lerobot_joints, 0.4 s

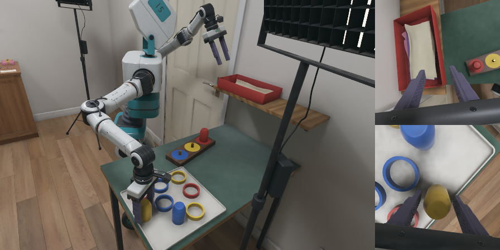R joints 100 128 -106 83 -96 82 -14, 77 -718 36, -1 0 -100, -50 -86 0, 72. L joints 125 -10 -68 54 90 -102 10, 477 -128 490, 44 -19 -88, -80 -54 -28, 55. Torso joints 334. Base. Camera 120 -1281 723, 14 87 -48, 99 -12 8
{"right_j1.pos": 100.5, "right_j2.pos": 127.9, "right_j3.pos": -106.1, "right_j4.pos": 82.6, "right_j5.pos": -95.7, "right_j6.pos": 81.7, "right_j7.pos": -13.8, "right_grip.pos": 56, "left_j1.pos": 125.3, "left_j2.pos": -10.5, "left_j3.pos": -67.6, "left_j4.pos": 53.8, "left_j5.pos": 89.6, "left_j6.pos": -101.8, "left_j7.pos": 9.6, "left_grip.pos": 43, "t1.pos": 333.7, "forward.pos": 0.0, "left.pos": 0.0, "turn_left.pos": 0.0}

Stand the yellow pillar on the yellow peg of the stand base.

{"right_j1.pos": 100.1, "right_j2.pos": 128.0, "right_j3.pos": -106.1, "right_j4.pos": 82.7, "right_j5.pos": -95.4, "right_j6.pos": 81.3, "right_j7.pos": -13.8, "right_grip.pos": 49, "left_j1.pos": 125.4, "left_j2.pos": -10.6, "left_j3.pos": -67.5, "left_j4.pos": 53.6, "left_j5.pos": 89.6, "left_j6.pos": -101.8, "left_j7.pos": 9.5, "left_grip.pos": 43, "t1.pos": 333.0, "forward.pos": 0.0, "left.pos": -0.1, "turn_left.pos": 0.0}
